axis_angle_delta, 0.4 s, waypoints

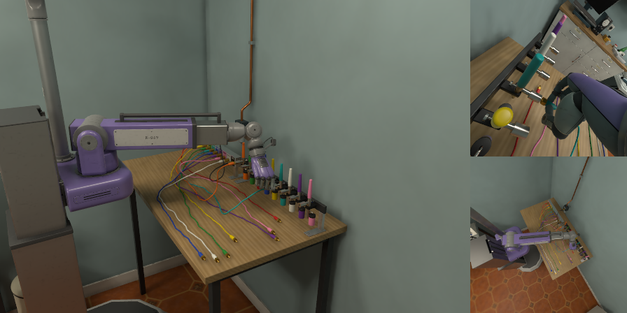R 589 -303 101, 5 13 -99, -16 -98 -13, 0, tips 16 38 104, 19 57 103, 7 32 69, -8 28 64, -17 31 57. Base. Camera -190 -1332 742, 49 79 -36, 85 -53 0

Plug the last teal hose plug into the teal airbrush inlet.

position: 1.7 0.1 0.0; rotation: 0.00 -0.35 0.94 0.1; thumb: 0.6 2.3 -2.0; index: 0.5 -2.2 -1.9; middle: 0.0 0.0 0.0; ring: 0.0 0.0 -0.1; little: 0.1 -0.1 0.1
base: 0.0 0.0 0.0
